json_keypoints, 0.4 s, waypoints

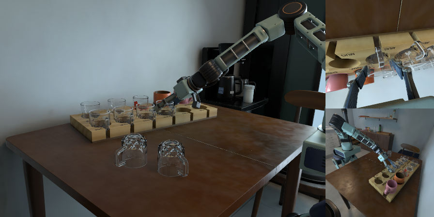R 693 37 75, 78 0 -62, 0 100 -1, 81. Camera -81 898 373, 65 -71 -26, -73 -68 2
{"arm": {"points": [599.5, 37.0, 149.3, 693.6, -13.7, 75.0, 693.3, 87.4, 74.4]}}

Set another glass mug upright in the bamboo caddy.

{"arm": {"points": [587.5, 37.6, 165.9, 681.6, -13.2, 91.6, 681.3, 88.0, 91.0]}}
